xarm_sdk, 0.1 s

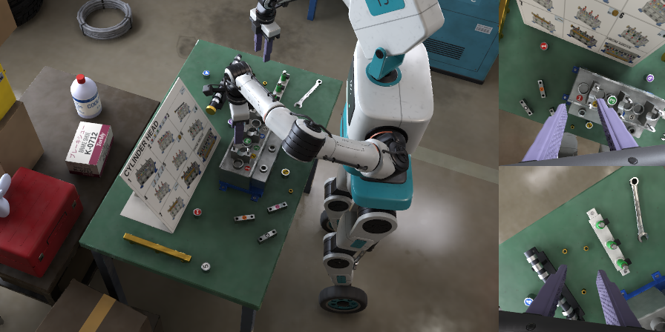R 420 -376 972, 0 0 -100, -58 81 0, 50. L 471 87 1089, -1 0 -100, 25 -97 0, 50. Base. Camera 401 1168 2517, 1 -56 -83, -100 -8 4
right.set_servo_cartesian([419.8, -375.7, 971.9, -179.9, 0.2, -144.5])
right.set_gripper_position(331)
left.set_servo_cartesian([471.0, 86.9, 1089.4, 179.9, 0.5, 14.2])
left.set_gripper_position(333)
base.move(0.0, 0.0, 0.0)

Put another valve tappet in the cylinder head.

right.set_servo_cartesian([419.6, -375.8, 971.4, -179.9, 0.1, -144.5])
left.set_servo_cartesian([496.6, 121.2, 1040.4, 179.9, 0.0, 17.7])
